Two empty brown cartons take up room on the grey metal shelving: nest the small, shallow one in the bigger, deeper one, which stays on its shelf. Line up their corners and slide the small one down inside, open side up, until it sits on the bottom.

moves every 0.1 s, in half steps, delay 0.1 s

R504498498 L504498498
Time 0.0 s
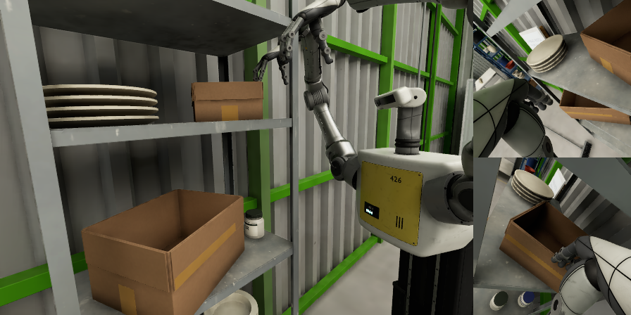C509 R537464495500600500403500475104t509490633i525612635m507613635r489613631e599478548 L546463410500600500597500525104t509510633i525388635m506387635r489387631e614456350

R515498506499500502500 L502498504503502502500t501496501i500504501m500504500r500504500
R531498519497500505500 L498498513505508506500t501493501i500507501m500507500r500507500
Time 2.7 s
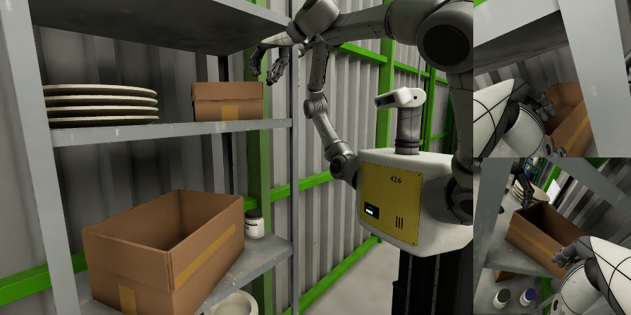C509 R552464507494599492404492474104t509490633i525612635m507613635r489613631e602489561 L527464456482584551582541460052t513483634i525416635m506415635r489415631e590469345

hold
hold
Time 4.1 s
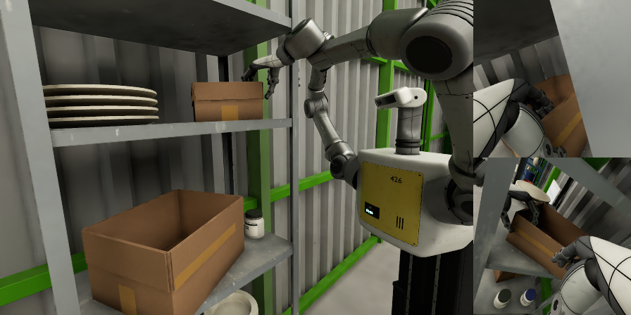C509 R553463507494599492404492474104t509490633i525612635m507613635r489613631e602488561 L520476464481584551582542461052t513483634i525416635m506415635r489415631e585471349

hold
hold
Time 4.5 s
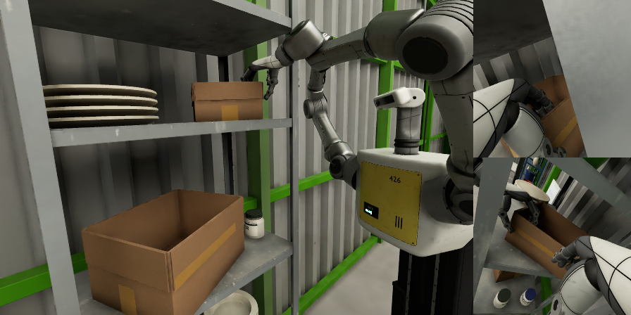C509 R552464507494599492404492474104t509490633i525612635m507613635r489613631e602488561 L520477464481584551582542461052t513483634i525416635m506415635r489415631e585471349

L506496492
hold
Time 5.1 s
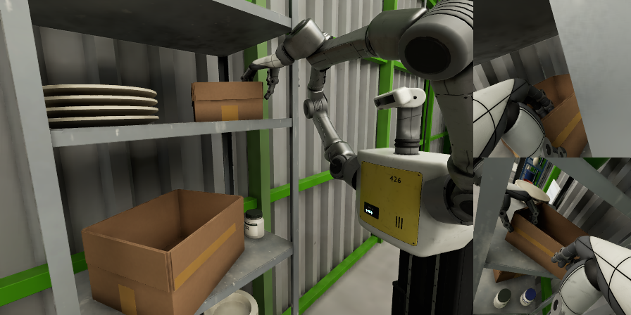C509 R552464507494599492404492474104t509490633i525612635m507613635r489613631e602488561 L520476464481584551582542461052t513483634i525416635m506415635r489415631e585471349

Lt501495500i500505500m500504500r500505500
L505498496r500505500
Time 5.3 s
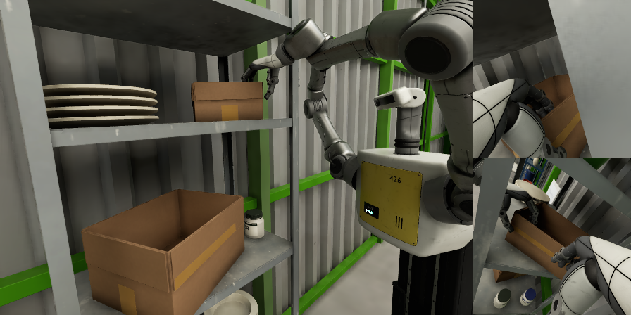C509 R552464507494599492404492474104t509490633i525612635m507613635r489613631e602488561 L520476464481584551582542461050t513482634i525416635m506416635r489416631e585471349

Lt501496500i500505500m500504500r500505500
Lt500497500i500505500m500504500r500505500
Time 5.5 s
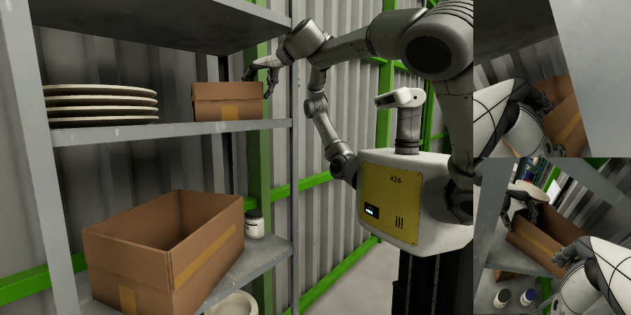C509 R552463507494599492404492474104t509490633i525612635m507613635r489613631e602488561 L520476464481584551582542461043t514479634i525420635m506419635r489419631e585471349

Lt500497500i500505500m500504500r500505500
Lt500497500i500505500m500504500r500505500
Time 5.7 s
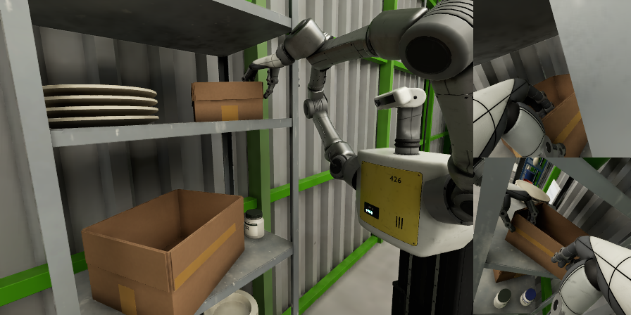C509 R552464507494599492404492474104t509490633i525612635m507613635r489613631e602488561 L520476464481584551582542461039t514477634i525423635m506421635r489422631e585471349

Lt500497500i500505500m500504500r500505500
Lt501497500i500505500m500504500r500505500
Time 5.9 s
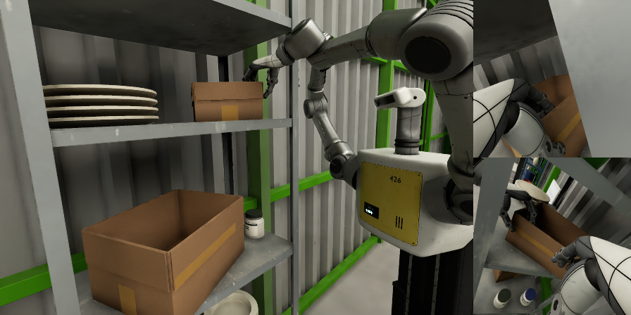C509 R552464507494599492404492474104t509490633i525612635m507613635r489613631e602488561 L520476464481584551582542461035t514476634i525426635m506424635r489426631e585471349

Lt501497500i500505500m500504500r500505500
Lt501496500i500505500m500504500r500505500
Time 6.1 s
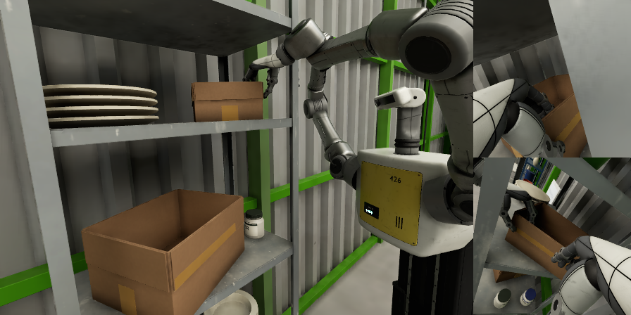C509 R552464507494599492404492474104t509490633i525612635m507613635r489613631e602488561 L520476464481584551582542461029t515473634i525429636m506427635r489429631e585471349

Li500501500m500504501r500505500
Lt501496501i500499500m500504501r500505500
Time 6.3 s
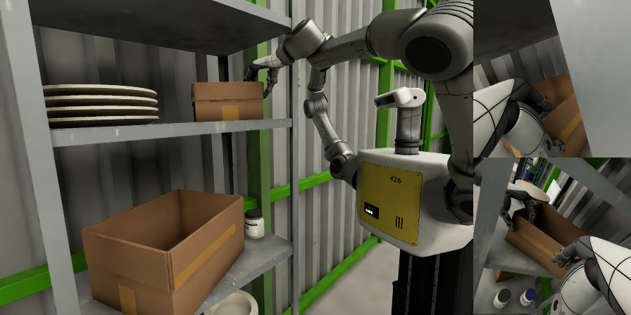C509 R552464507494599492404492474104t509490633i525612635m507613635r489613631e602488561 L520476464481584551582542461027t515472634i525431636m506429635r489432631e585471349

Lt500501500m500504500r500505500
Lm500506500r500505500
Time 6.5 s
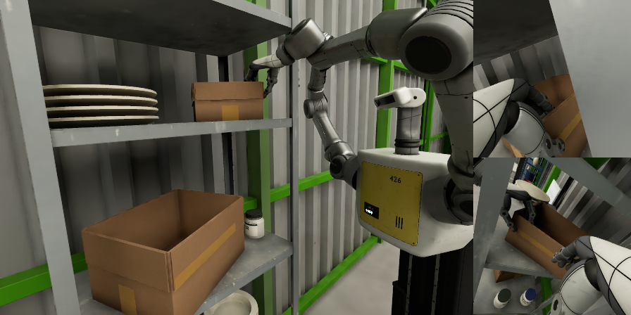C509 R552464507494599492404492474104t509490633i525612635m507613635r489613631e602488561 L520476464481584551582542461025t515471634i525429636m506431636r489435631e585471349

Lm500506500r500505500
Lm500505500r500505500
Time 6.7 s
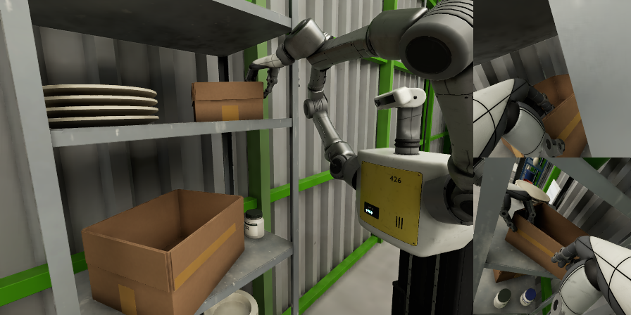C509 R552463507494599492404492474104t509490633i525612635m507613635r489613631e602488561 L520476464481584551582542461025t515472634i525429636m506434636r489438631e585471349

Lt500501500m500506500r500505500
Lm500506500r500505500
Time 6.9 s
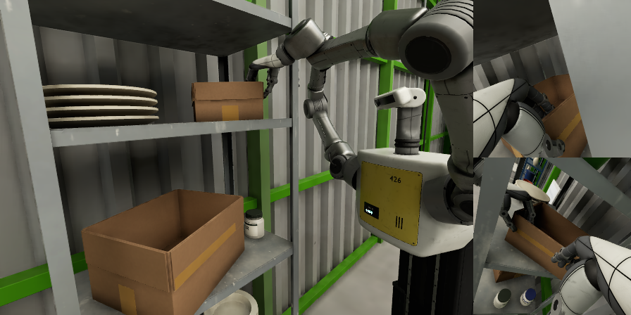C509 R552464507494599492404492474104t509490633i525612635m507613635r489613631e602488561 L520476464481584551582542461023t515473634i525429636m506438636r489441632e585471349

Lm500506500
Lt500497500i500502499m500501499r500498500
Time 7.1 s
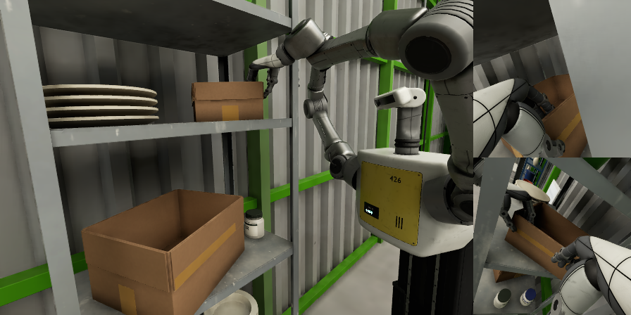C509 R552464507494599492404492474104t509490633i525612635m507613635r489613631e602488561 L520476464481584551582542461022t515473634i525429636m506442636r489444632e585471349

Lt501491499i500506499m500501499
Lt501497500i500503500m500502500r500501500
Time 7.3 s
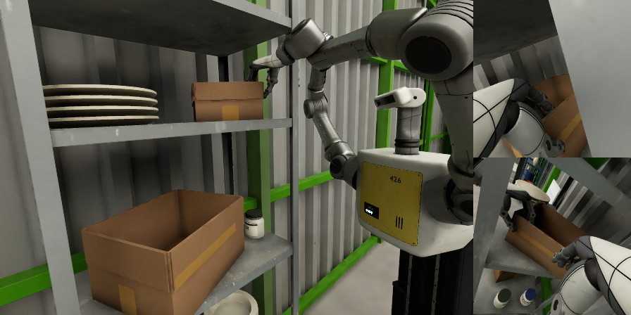C509 R552464507494599492404492474104t509490633i525612635m507613635r489613631e602488561 L520476464481584551582542461020t515473634i525430635m506443635r489443631e585471349

Lt500496500i500501500m500501500r500499500
Lt500492498i499503498m500501499
Lt501486496i499507497m500502498
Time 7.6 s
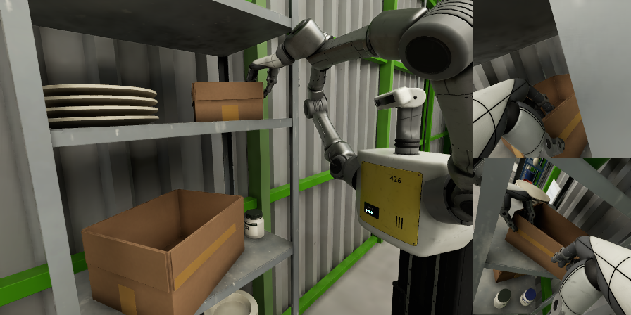C509 R552464507494599492404492474104t509490633i525612635m507613635r489613631e602488561 L520476464481584551582542461017t515471634i525430636m506444635r489443632e585471349

Lt501486496
Lt500488497i499509498m500503499
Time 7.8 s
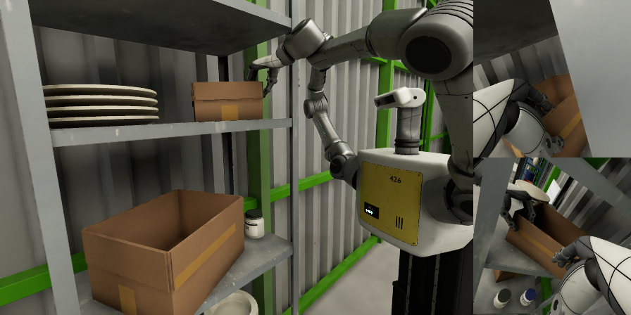C509 R552464507494599492404492474104t509490633i525612635m507613635r489613631e602488561 L520476464481584551582542461013t516467633i524431635m506445634r489442631e585471349

L502498494t500489498
L493498485t500490498i499510498r500501500
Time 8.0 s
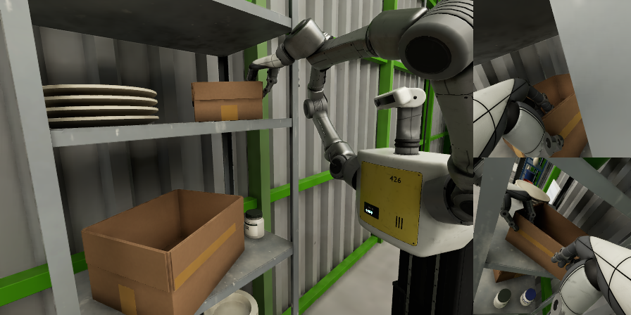C509 R552464507494599492404492474104t509490633i525612635m507613635r489613631e602488561 L520476463481584551582542461012t516467633i524431635m506445634r489442632e585471349

L484498474500502500500t500489497m500503499
L473498462t500488497m500504499r500502500
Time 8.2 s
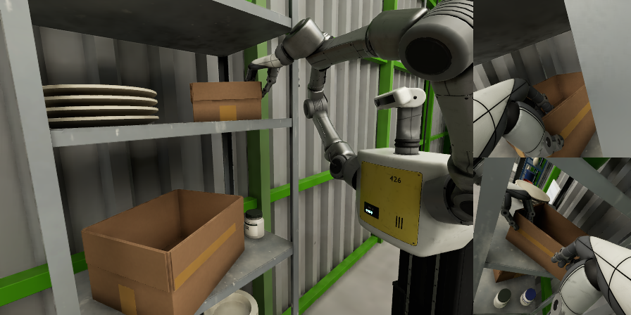C509 R552464507494599492404492474104t509490633i525612635m507613635r489613631e602488561 L519476462481584551582542461012t516466634i524432635m506445634r489442632e585472348

L464496450503502500500t500488497i500509498
L455496442503502500500t500488497m499505498r500503499
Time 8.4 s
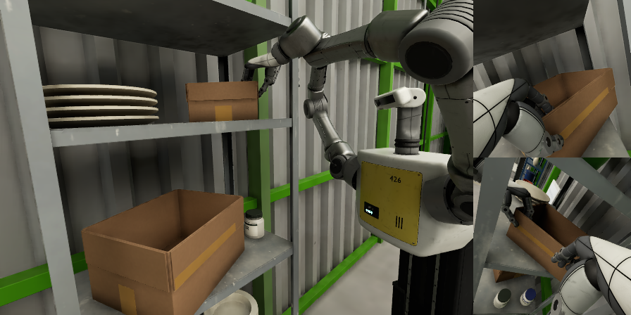C509 R552464507494599492404492474104t509490633i525612635m507613635r489613631e602488561 L516476458482584551582541461010t516466634i524434635m507446635r489442632e584473347

L452498440501504498500t500487496e480526476
L454498441501502498500t500486496e482526480
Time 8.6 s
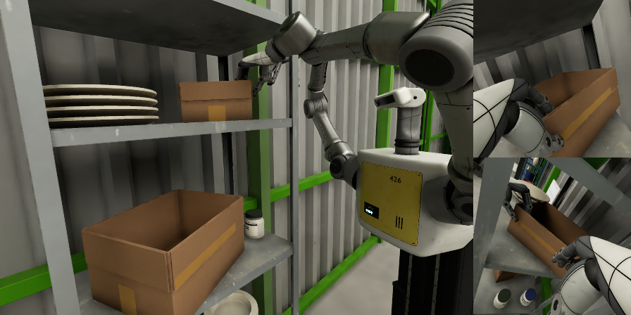C509 R552463507494599492404492474104t509490633i525612635m507613635r489613631e602488561 L510476453483584552582541460010t516467634i525435635m506447634r489443631e582476344

L454498441503502500500t500486496e482528480
L454498441503502500500t500486497e479530481
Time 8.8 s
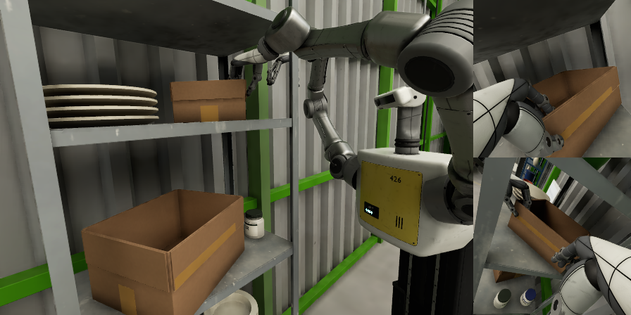C509 R552464507494599492404492474104t509490633i525612635m507613635r489613631e602488561 L505476447484584552582541459009t516466634i525435635m506447634r489444631e580478341

L452498440503502500500t499486496r500501500e479528485
L454498441t499486496
